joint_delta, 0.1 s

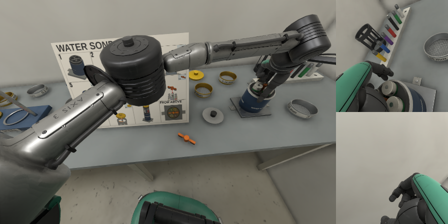R joints 146 4 -30 57 29 -110 25, 478 -94 687, 58 0 -82, 82 -1 58, 17, tips 15 24 124, 15 70 126, 6 43 74, -10 40 66, -22 39 60. L joints 106 -15 -89 56 64 -66 49, 574 -241 90, 0 1 -100, -89 46 0, 95, tips 15 10 123, 24 -100 126, 6 -100 125, -10 -40 65, -21 -39 60. Torso joints 155. Base. Head 13 38. Camera 185 20 387, 60 18 -78, 22 -97 -5

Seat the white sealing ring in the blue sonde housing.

R500501500496500503498501t500500500i500500500m500500500r500500500l500500500 L491500494498495508503485t500488503i500500500m500499501r500500500l500500500 B500500500
